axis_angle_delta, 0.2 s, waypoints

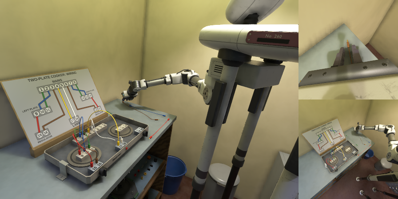R 934 143 40, 71 2 -70, 4 -100 0, 23. Base. Camera -227 710 539, 77 -53 -35, -54 -84 9

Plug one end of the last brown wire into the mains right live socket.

position: 0.6 0.0 -0.7
base: 0.0 0.0 0.0
